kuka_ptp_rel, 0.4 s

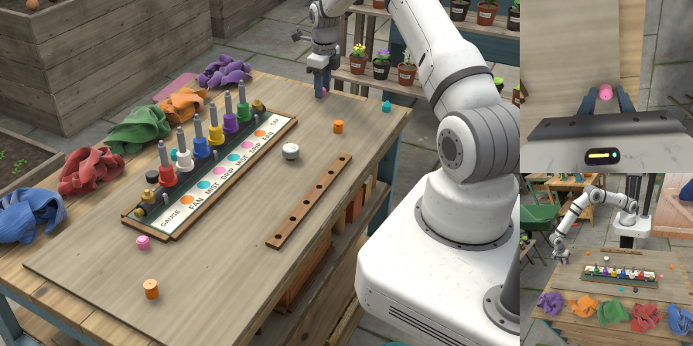R joints 36 58 71 0 51 -42, 604 -393 28, 0 0 -100, 11 -99 0, 37. Torso joints 537. Base. Camera -104 746 752, 51 -61 -61, -78 -62 -4

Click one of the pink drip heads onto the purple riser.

PTP_REL {A1 0.00, A2 -0.04, A3 -0.02, A4 0.00, A5 0.06, A6 0.00}
GRIP(0.3)
